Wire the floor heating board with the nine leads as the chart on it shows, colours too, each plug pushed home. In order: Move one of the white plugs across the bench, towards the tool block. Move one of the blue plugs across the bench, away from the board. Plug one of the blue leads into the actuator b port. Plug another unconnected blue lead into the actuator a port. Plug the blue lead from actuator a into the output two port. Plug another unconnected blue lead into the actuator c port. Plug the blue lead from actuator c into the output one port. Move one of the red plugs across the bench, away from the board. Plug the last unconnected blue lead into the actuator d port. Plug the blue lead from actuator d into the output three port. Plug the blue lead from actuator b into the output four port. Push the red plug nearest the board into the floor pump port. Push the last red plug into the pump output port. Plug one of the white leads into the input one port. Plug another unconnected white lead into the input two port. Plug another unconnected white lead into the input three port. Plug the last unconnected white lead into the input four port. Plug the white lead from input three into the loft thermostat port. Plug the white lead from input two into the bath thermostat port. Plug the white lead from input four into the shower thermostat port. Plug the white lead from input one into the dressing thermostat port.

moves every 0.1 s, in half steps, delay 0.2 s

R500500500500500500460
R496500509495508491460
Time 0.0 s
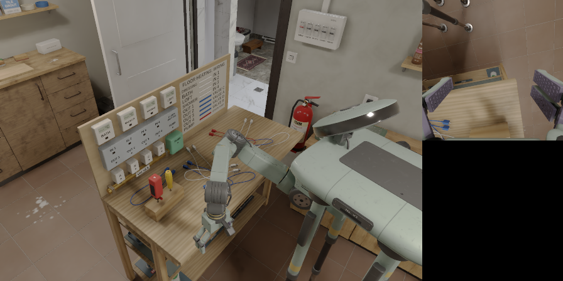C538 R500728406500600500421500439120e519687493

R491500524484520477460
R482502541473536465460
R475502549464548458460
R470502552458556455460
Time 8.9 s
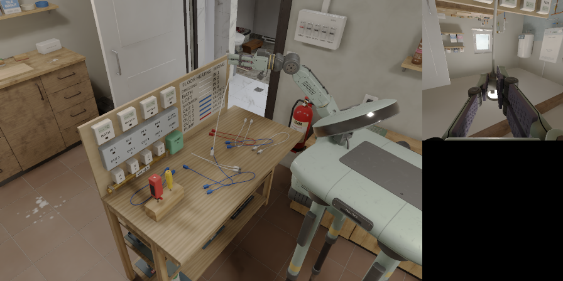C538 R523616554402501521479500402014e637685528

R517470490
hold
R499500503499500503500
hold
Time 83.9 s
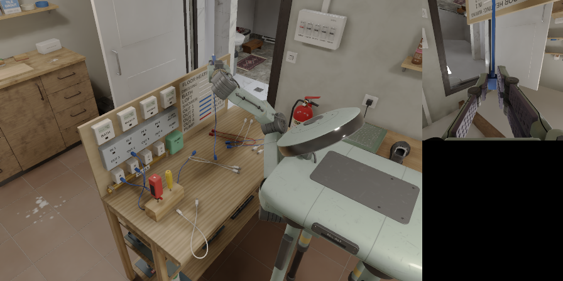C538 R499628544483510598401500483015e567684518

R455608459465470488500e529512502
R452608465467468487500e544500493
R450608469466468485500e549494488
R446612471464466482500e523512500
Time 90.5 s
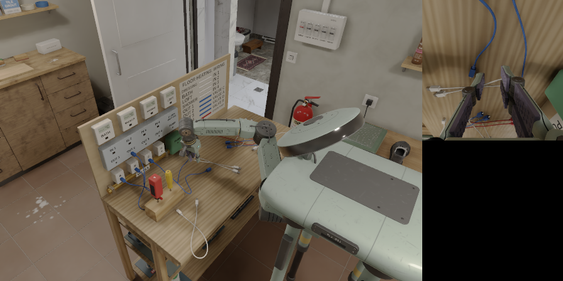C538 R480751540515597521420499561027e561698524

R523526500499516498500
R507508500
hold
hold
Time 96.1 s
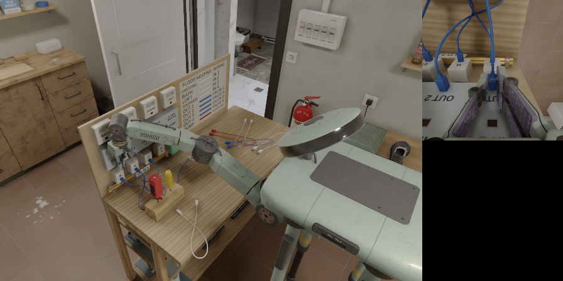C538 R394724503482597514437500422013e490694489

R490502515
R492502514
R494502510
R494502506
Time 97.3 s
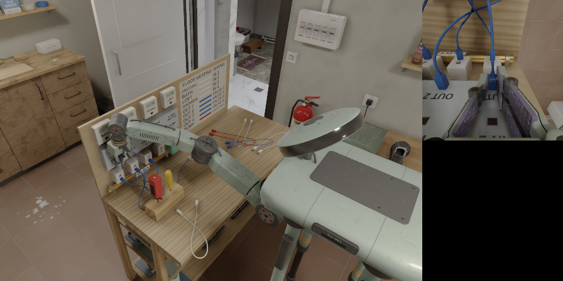C538 R393724504481597515437500422013e490694489

R498500501
hold
R503496501
R511476498
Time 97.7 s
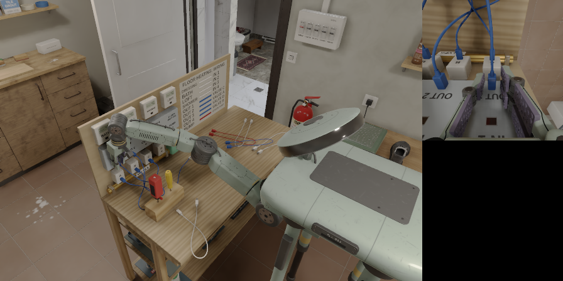C538 R392724504481597515437500422027e490694489

R524458498
R559462510e554474549
R591482525e591480584
R607502540e606494591
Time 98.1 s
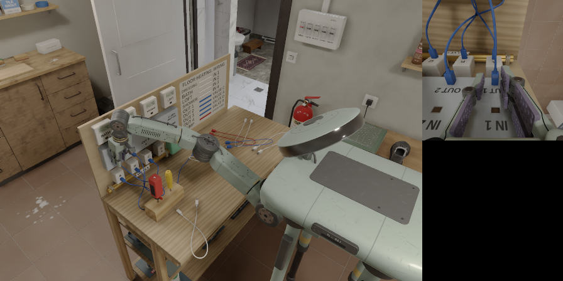C538 R399718504481597516437500422027e496690494

R610518545e609506584
R604532548e604516571
R599542551e602524561
R594552554e595530551
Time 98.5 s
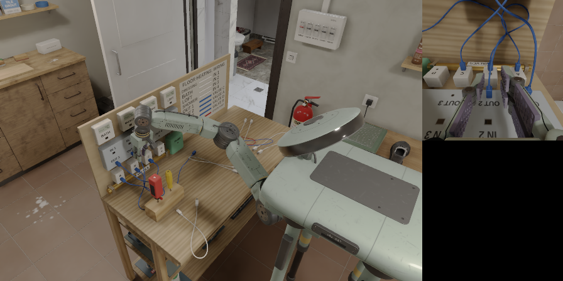C538 R419720512480597516437500422027e514690509

R588558555e592536543
R583560556e587536535
R577554552e582534526
R563542540
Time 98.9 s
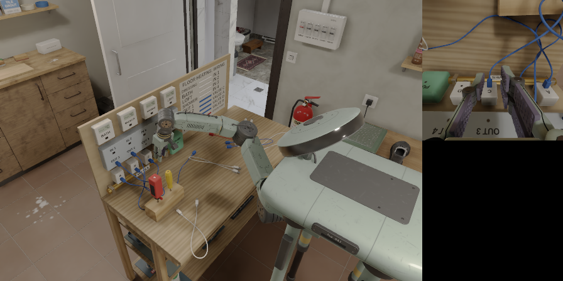C538 R440731524480597516437500422027e536696521

R547528528
R524514514
hold
hold
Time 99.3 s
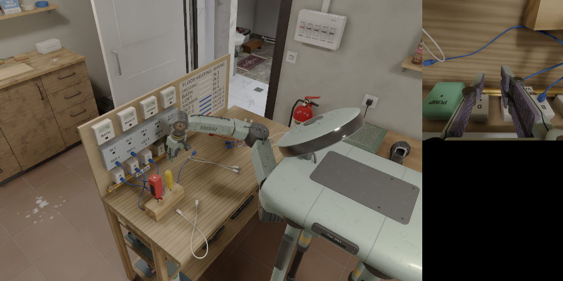C538 R452739532480597515437500422027e551702525

R500500500
B500499500
B503495500
B508488500
B513479500
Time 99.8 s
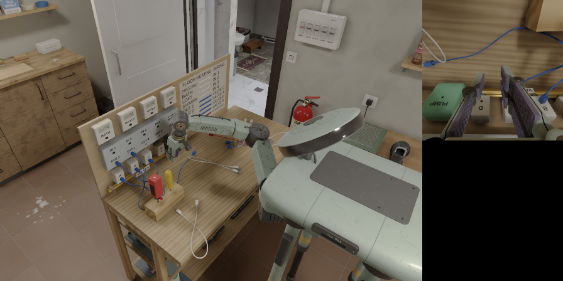C538 R452739533481597515437500422027e551703525

B518472500
B521467499
B523464499
B523464500
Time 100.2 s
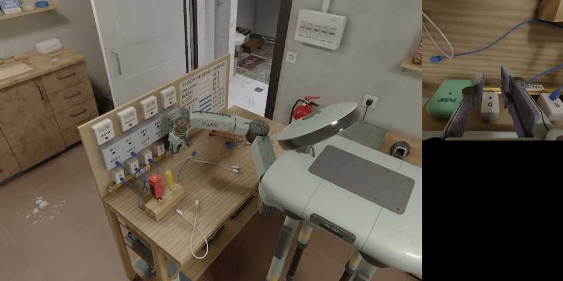C538 R454739544481597516437500422027e553703540

B522468500
B519472500
B514478500
B509485500
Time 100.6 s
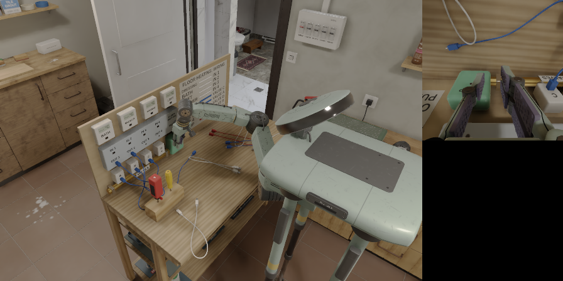C538 R456739561481597515437500422027e555703554

hold
hold
hold
hold
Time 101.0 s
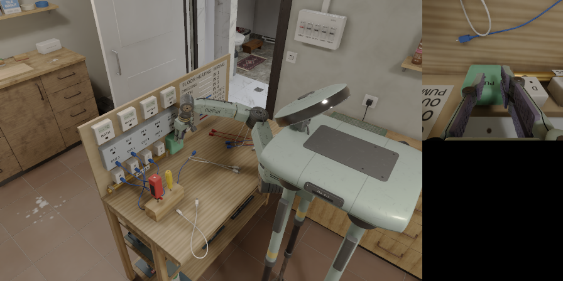C538 R457739570481597515437500422027e556703562

hold
hold
hold
R518498519
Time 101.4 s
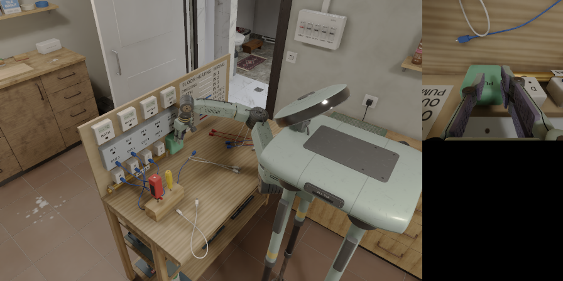C538 R457739569481597515437500422027e556703561

R539496540500498500500
R559502561500494500500e553512504
R570512577500490500500e567520503
R576518583500488500500e566524501
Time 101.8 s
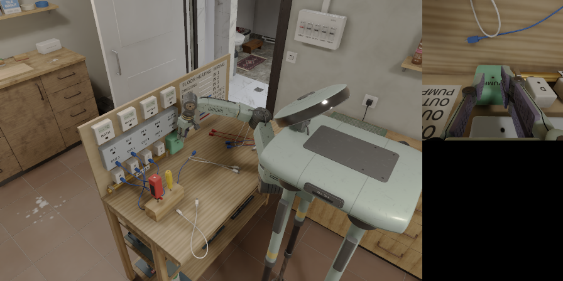C538 R462739575481597515438500421027e560704562

R578522586500488500500e566528498
R575526586501486502500e556526497
R574528587501486502500e546524496
R572534588502486499500e539528496
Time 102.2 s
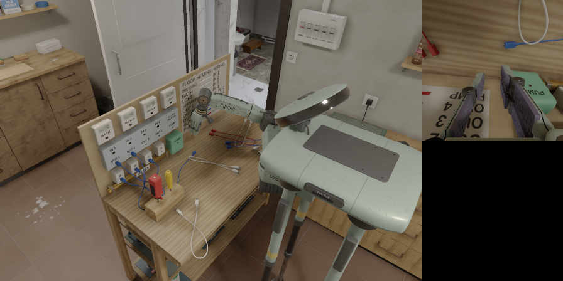C538 R481744596478597513447499415027e577710562

R567536584502488499500e530528496
R566544582502490499500e526528497
R561550573500490500500e521528497
R546548552
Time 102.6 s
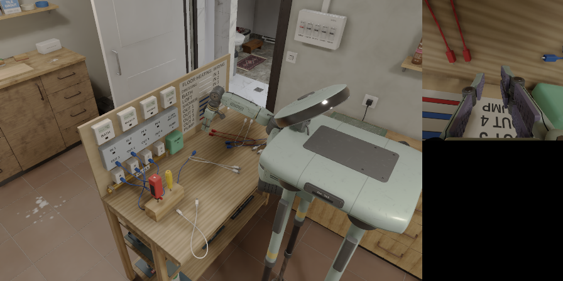C538 R496752614477597511455500411027e584717561

R529540530503498501500
R513524514
hold
hold
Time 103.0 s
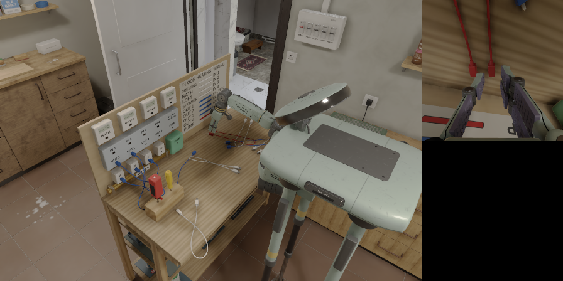C538 R503760622476597510458499409027e587721561

hold
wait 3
R499500498
hold
hold
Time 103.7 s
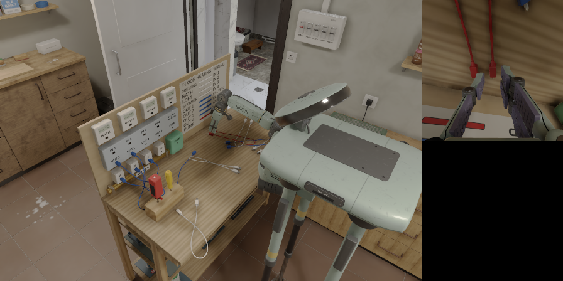C538 R503760623476597511458500409027e587721561

hold
R498520501500496500500
R497540499500494500500
R497542499
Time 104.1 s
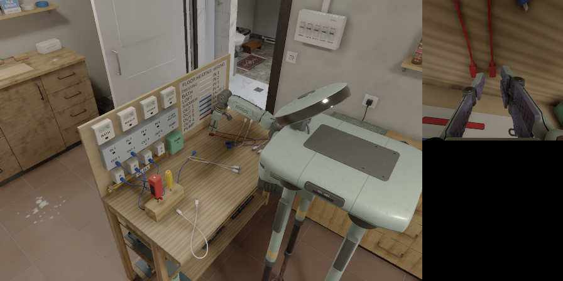C538 R503761622476597511458500409027e587721561

R500528500500498500500
R500516500
R500510500500500500473
hold
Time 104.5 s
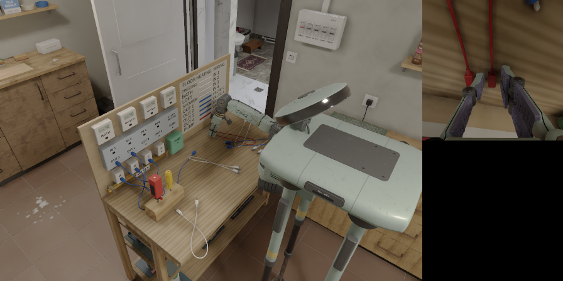C538 R503769622476597510461500408027e587726561

hold
hold
hold
hold
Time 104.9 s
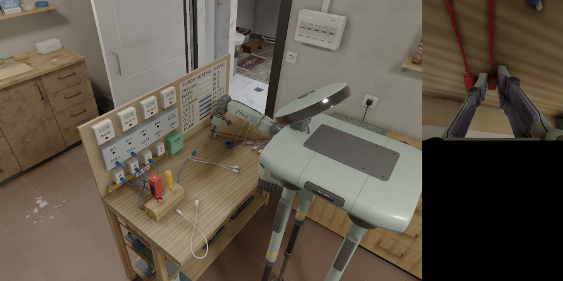C538 R503769622476597510461500408014e587727561

R500496500
R503470498
R507440492500498500500
R516416479500486500500
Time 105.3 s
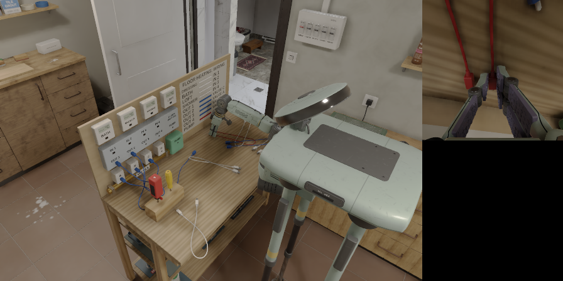C538 R503768622476597510461500408014e587727561

R526406469500470500500e523452491
R540410454499456498500e532454488
R550422439497446499500e541470483
R557440427498434501500e550484478
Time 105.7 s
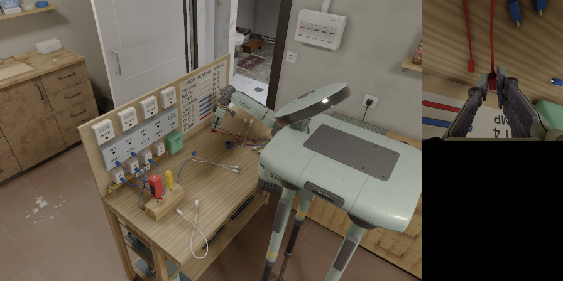C538 R508750617475597507476501403014e590719560

R562454420497426499500e554482473
R566466415499422498500e560458465
R569480409499416498500e568446454
R568500407497416499500e562462455
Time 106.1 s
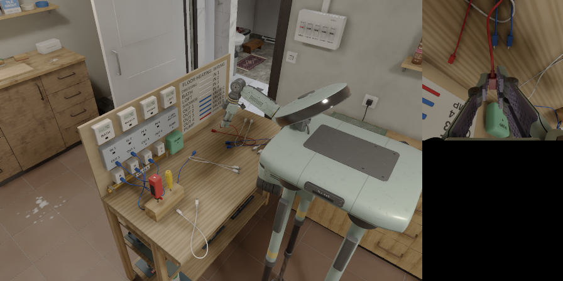C538 R520737600475597494526501403014e601714555

R566514406497416499500e560460449
R564530407497420499500e556468449
R560542412497426499500e549482453
R553560420497434499500e546506459
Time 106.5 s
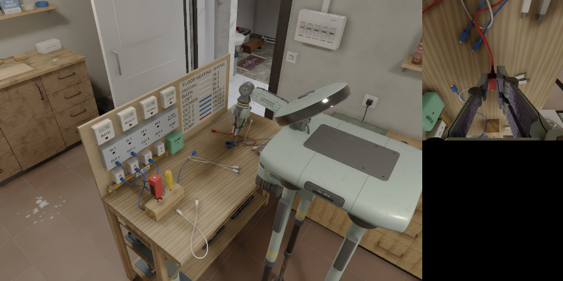C538 R535738580483597482577501436013e616704544

R547576426497442499500e540534470
R537588444497458499500e533556481
R527594459497474499500e526558485
R515586475499486498500e519548489
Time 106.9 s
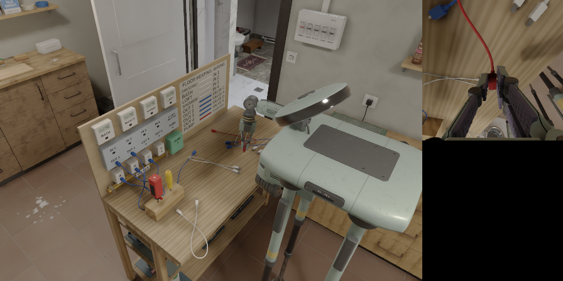C538 R546752564494597476598500478014e627705535

R507566489e510534494
R502536496e505518497
R500510500e503506498
R500500500e502500499
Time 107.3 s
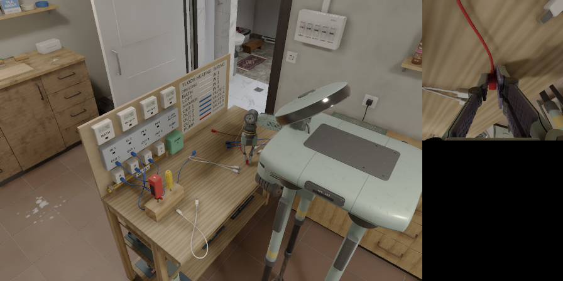C538 R549769559497597474599499487014e631716533

Re502500499
hold
hold
hold
R500500500500500500514
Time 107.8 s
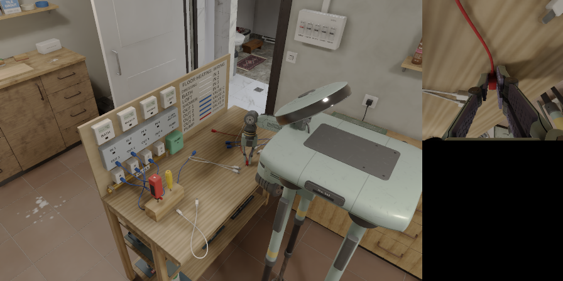C538 R549769559497597474599500487014e631717533

hold
hold
hold
R500496500
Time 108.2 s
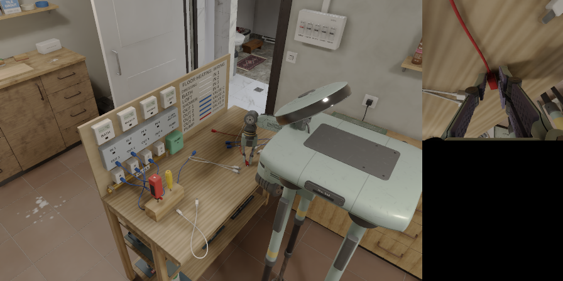C538 R549769559497597474599500487025e631717533

R503474498500504500500
R504450502500512500500e504470491
R492440530500530500500e494462501
R475442561498550501500e480462517
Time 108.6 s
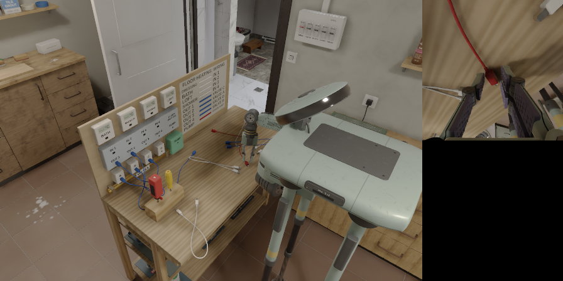C538 R550765559496597475599500484028e631716532

R462454585498570501500e472460523
R452470597500586500500e467464526
R448486605502596499500e463470528
R444500607502598499500e460476530
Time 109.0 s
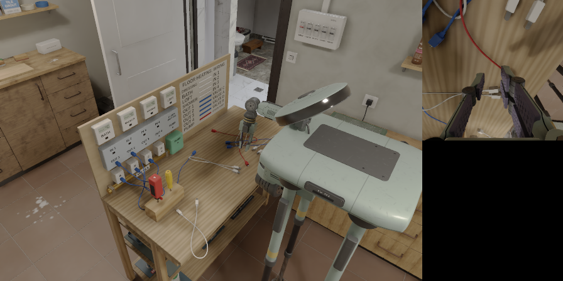C538 R544754573486596478583500444028e627707535

R449516599503586501500e457490534
R452528593503574501500e459498533
R466536569503552501500e468502525
R479534543503530501500e480506517
